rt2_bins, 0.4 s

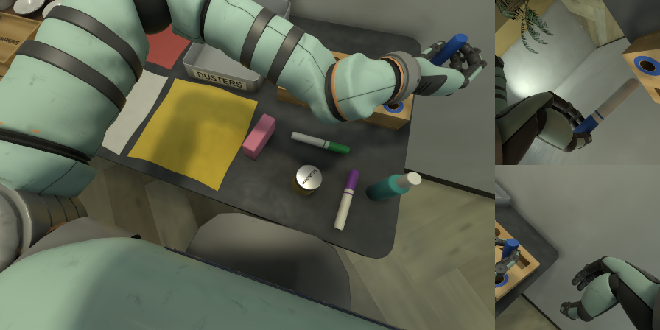R 505 -309 227, 0 5 -100, 100 -7 0, 30, tips 12 18 105, 17 61 105, 3 61 105. L 512 -182 185, 94 -32 -7, 33 95 3, 14, tips 12 -25 105, 17 -51 106, 3 -52 105. Base. Head 17 57. Camera 179 19 438, 29 16 -94, 29 -96 -7

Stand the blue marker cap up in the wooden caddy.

0 128 128 128 128 128 128 159 128 128 128 128 128 128 128 128 128 126 129 115 128 128 128 255 128 128 128 128 128 128 128 128 128 128 128 128 128 128
